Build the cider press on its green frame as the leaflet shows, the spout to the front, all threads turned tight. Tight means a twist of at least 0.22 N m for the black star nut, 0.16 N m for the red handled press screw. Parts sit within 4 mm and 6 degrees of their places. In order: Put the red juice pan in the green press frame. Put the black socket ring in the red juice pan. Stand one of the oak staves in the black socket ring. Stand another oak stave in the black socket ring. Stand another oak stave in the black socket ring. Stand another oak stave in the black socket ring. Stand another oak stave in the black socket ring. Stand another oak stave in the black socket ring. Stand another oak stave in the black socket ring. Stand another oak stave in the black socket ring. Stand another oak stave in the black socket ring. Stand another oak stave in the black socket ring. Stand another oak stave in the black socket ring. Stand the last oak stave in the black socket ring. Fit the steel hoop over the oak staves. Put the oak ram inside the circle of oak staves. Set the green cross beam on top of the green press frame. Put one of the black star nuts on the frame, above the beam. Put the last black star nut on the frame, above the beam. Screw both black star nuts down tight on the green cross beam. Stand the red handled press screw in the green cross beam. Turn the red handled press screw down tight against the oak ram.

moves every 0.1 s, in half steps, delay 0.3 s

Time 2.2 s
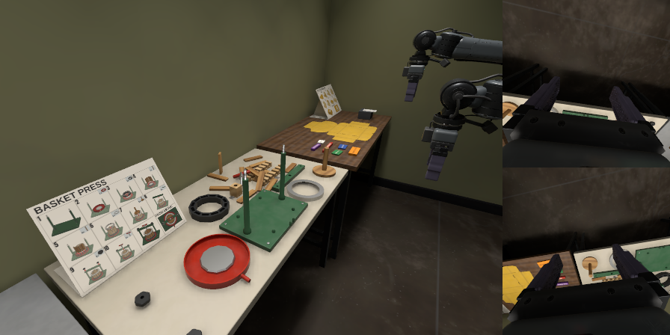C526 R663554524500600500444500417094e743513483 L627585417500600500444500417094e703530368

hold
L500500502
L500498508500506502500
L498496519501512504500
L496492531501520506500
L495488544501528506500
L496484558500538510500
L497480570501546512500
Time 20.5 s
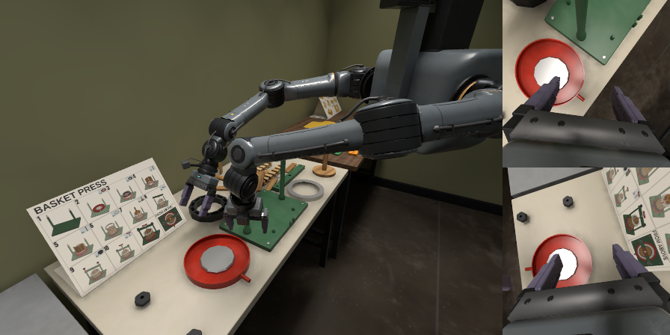C526 R445627431464582455423500564094e518545515 L493628409505594534599500484094e557536361

R500538500e500538500 L500538500e500538500
R500538500e500538500 L500538500e500538500
R500538500e500538500 L500538500e500538500
R500538500e500538500 L500538500e500538500
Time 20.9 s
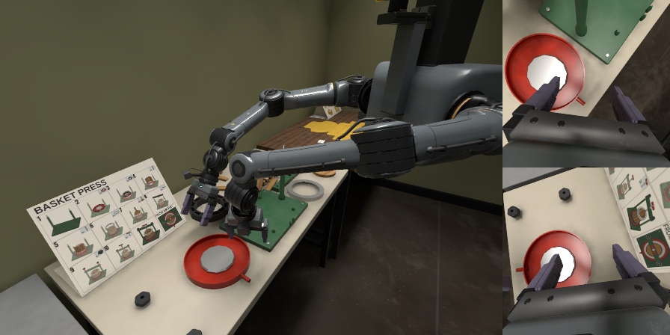C526 R445636431464582455423500564094e518554515 L493637409505594534599500484094e557545361

R500536500e500536502 L500536500e500536500
R500528500e499532504 L500528500e502532498
R500516500e499522504 L500516500e500520498
R500506500 L500506500e500510498
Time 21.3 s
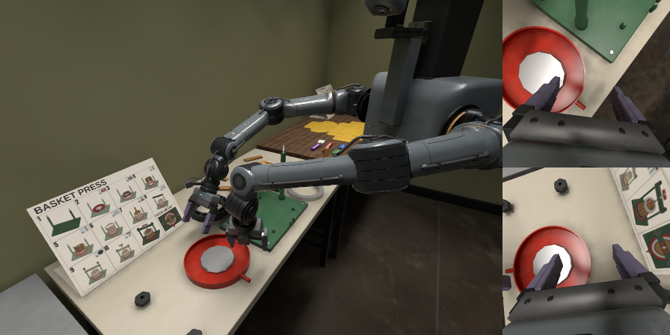C526 R445643431464582455423500564094e518562514 L493644409505594534599500484094e557553361

R498500500
hold
hold
hold
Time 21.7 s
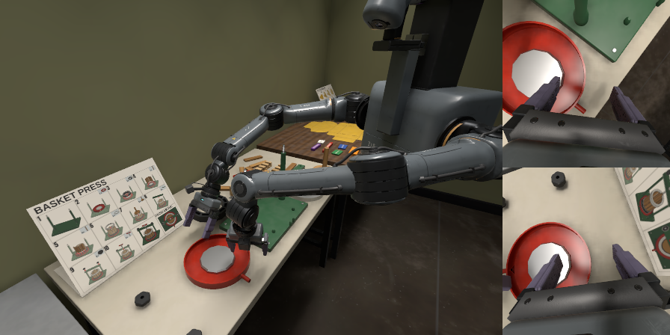C526 R445648431464582455423500564094e518567515 L494649409505594534599500484094e557558361

R500494500507500494460 L500486502500500500460
R500488500516500486460 L502474502500502500460
R500484498523500483460 L500494498500502500460
R502488500524500480500 L500522498500500500460
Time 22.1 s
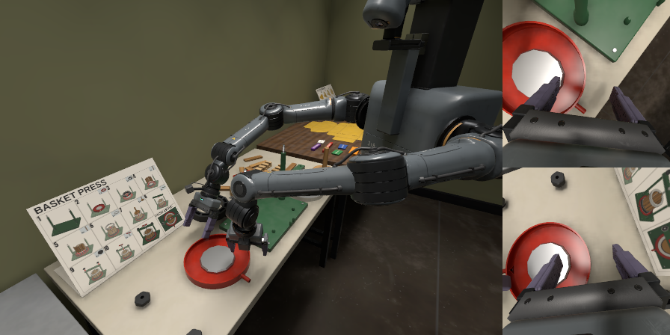C526 R445648431464582455423500564094e518567515 L494649409505594534599500484094e557558361

R502506502519500484460 L502524502500500498460
R503528503514502491460 L502508502500500500464
R500524502507502496468 L500502502
R500510498
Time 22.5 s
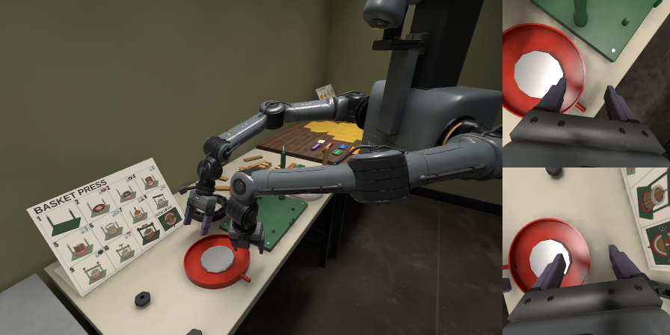C526 R445646431472590466423500563081e518562501 L494647409505594534599500483071e557557361

hold
hold
R498518502 L498528498500502500500
R498538502 L496556499
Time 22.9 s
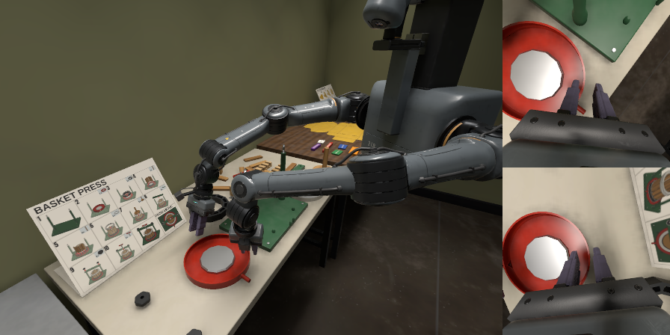C526 R446649431478594474423500564027e519564492 L494649409506594534599500483028e557558361

R501546504 L498566500500502500500
R500544502 L498556502
R500542498 L498534500
R500538498
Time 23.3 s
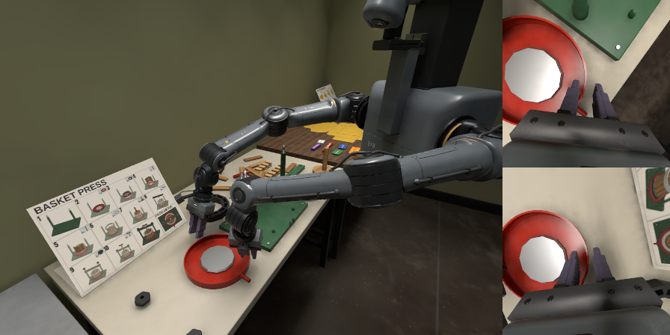C526 R445653432478594474423500564027e520566491 L493655409506594534598500483028e556562363

R500522498
hold
R498500502
R498500502500500500472 L500500500500500500472
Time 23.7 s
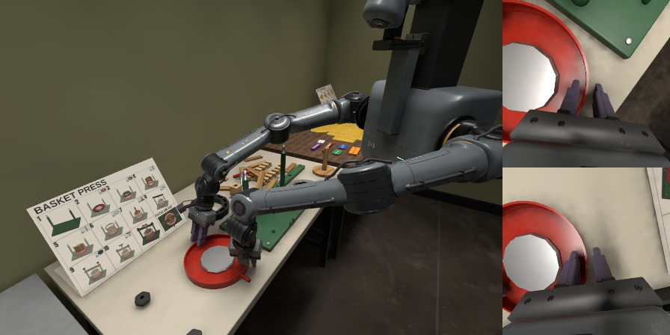C526 R445663432478594474423500564027e521572487 L493663409506594534598500482028e556566366

hold
hold
hold
hold
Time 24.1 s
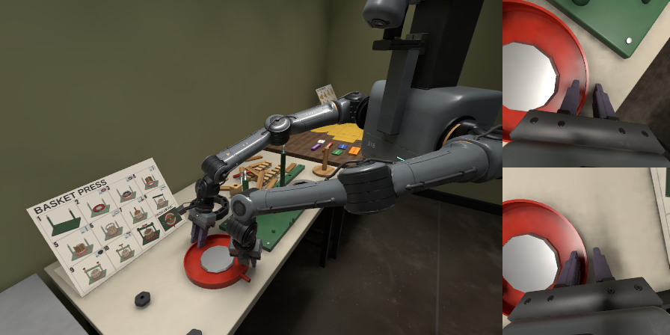C526 R445664432478594474423500564027e521573487 L493663409506594534598500482028e556566366

hold
R500496502 L498496498
R500472502 L497472497
R503444495 L498444492
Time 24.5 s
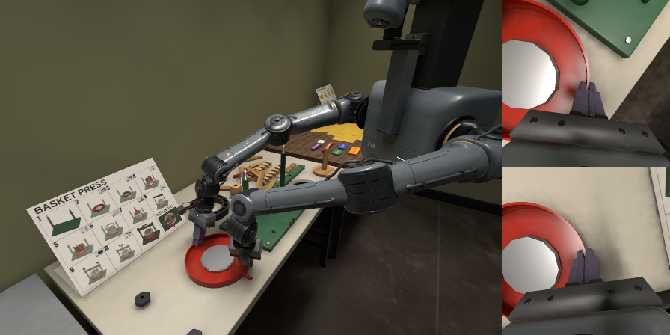C526 R445664432478594474423500564004e522573487 L493663409507594534598500481004e556566366

R515432474 L512432471
R537438451498500500500 L532436450498492500500
R556450437 L552446436
R564460437500498498500 L562456436
